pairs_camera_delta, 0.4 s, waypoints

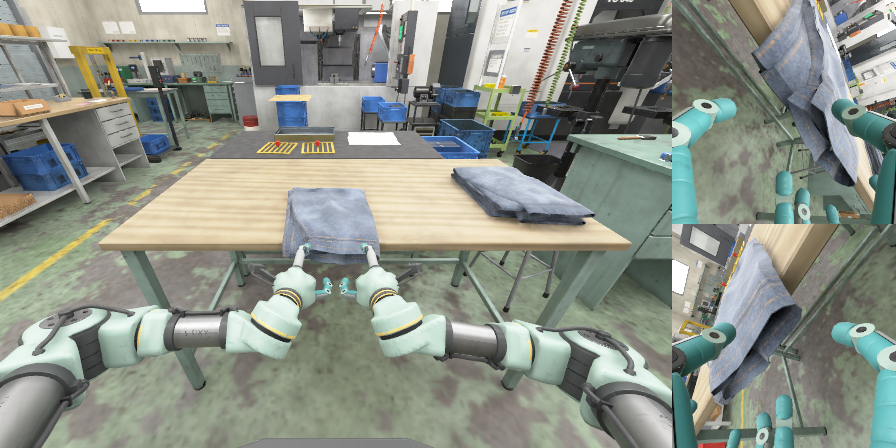R 71 112 655, -14 -23 96, 5 97 24, 96, tips 0 -56 147, 48 28 147, -48 28 147. L -72 111 654, 13 -24 96, 4 -97 -24, 95, tips 0 55 146, 48 -28 147, -48 -28 147. Base. Head 0 32. Camera 427, 0 -85 -53

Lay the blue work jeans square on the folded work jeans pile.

R: position x=-5 y=-37 z=+62 rotation rx=+0.0 ry=-0.1 rz=+0.0 grip=+1 thumb thumb_x=+0 thumb_y=+0 thumb_z=+0 index index_x=+0 index_y=+0 index_z=+0 middle middle_x=+0 middle_y=+0 middle_z=+0 | L: position x=-1 y=-36 z=+62 rotation rx=+0.0 ry=+0.0 rz=+0.1 grip=+1 thumb thumb_x=+0 thumb_y=+0 thumb_z=+0 index index_x=+0 index_y=+0 index_z=+0 middle middle_x=-1 middle_y=+0 middle_z=+0 | base forward=+0 left=+0 turn_left=+0.0 | head pan=+0.1 tilt=+0.1
